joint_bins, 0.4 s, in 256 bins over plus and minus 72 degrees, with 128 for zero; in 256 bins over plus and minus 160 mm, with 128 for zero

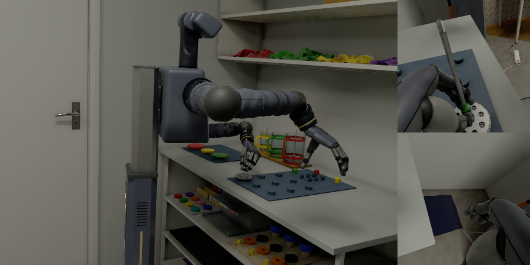R joints 69 101 -68 133 -120 73 -111, 399 -440 241, 0 0 -100, 87 -50 0, 96, tips 15 -12 123, 21 106 124, 4 106 125, -13 107 122, -28 104 102. L joints 9 44 -17 106 93 -82 -34, 372 184 67, -38 -28 -88, -40 91 -12, 9, tips 14 -35 124, 24 -57 125, 6 -60 126, -10 -43 56, -22 -42 51. Torso joints 721. Base. Camera -263 -1557 565, 23 96 -19, 97 -22 5

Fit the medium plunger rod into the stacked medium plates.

128 128 128 128 128 128 128 255 128 128 128 128 128 128 128 128 128 128 128 128 128 128 128 127 128 128 128 127 129 127 0 128 128 128 128 128 128 128 128 128 128 128 128 128 128 128 128 128 128 128
